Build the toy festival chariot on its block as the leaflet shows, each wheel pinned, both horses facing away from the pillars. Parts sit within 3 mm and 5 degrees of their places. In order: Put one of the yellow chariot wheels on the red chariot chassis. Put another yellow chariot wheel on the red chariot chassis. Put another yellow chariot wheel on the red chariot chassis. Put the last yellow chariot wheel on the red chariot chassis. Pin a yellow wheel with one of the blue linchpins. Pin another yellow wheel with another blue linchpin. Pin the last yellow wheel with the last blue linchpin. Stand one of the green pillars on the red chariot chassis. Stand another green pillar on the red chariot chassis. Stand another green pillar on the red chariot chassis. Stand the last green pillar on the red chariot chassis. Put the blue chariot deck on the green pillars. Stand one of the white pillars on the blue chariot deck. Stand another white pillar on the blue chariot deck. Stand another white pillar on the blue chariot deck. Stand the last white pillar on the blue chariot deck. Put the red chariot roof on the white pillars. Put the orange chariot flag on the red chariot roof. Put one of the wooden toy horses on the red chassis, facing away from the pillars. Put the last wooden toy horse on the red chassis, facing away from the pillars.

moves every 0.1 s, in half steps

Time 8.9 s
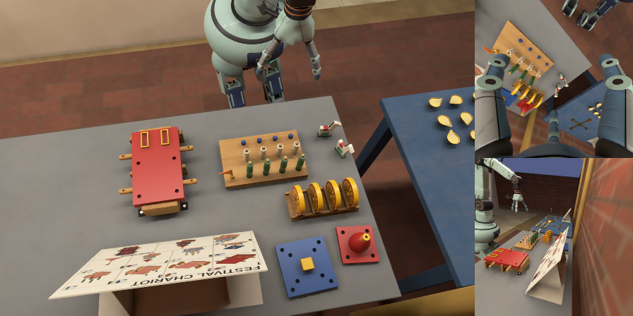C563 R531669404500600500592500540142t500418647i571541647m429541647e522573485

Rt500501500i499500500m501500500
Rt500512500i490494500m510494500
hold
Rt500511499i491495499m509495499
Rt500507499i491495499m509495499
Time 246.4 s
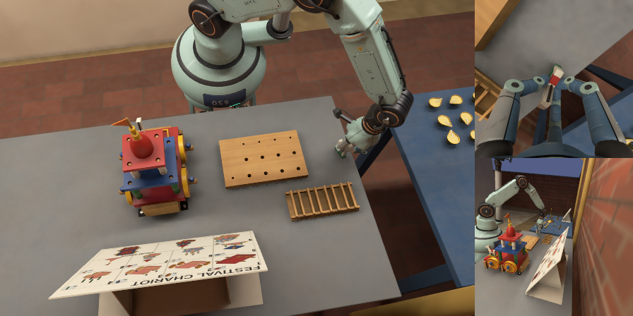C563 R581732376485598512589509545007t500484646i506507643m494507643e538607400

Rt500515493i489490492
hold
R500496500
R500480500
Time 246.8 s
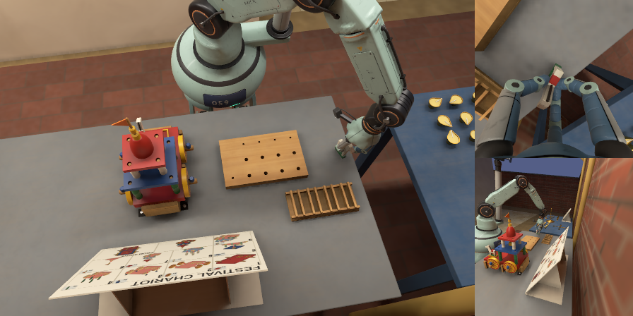C563 R581731376485598512589509545007t500484646i506507643m494507643e538607400

R497460500500502500500
R484442495497512500500
R466434488494524499500
R439446479490544500500
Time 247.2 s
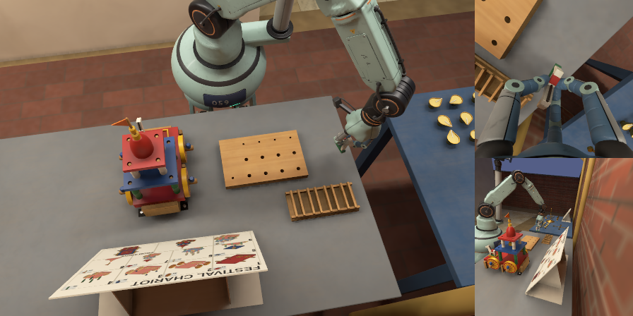C563 R576718374487599510594509532007t500484646i506507643m494507643e531600403

R417468471487558500500
R405482465486566498500
R400486466488570497500
R399486467489572496500
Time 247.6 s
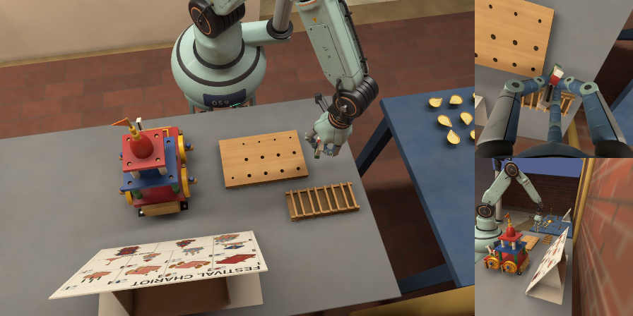C563 R555714366494600506598507481007t500484646i506507643m494507643e517590405

R400484471489572496500
R399484480489574496500
R400486489491572495500
R399486500492572493500
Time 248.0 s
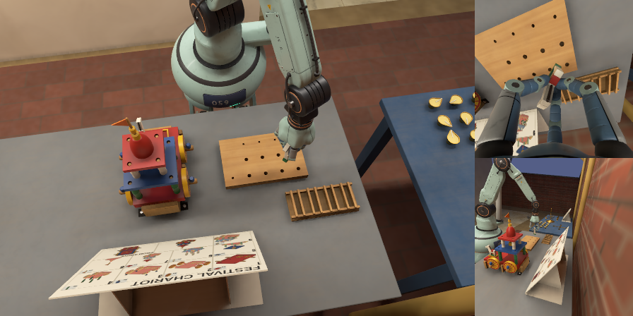C563 R533711362501600500573500432007t500484646i506507643m494507643e503583410

R397484511494572492500
R396484519495572491500
R397486524497570490500
R397486524500570490500
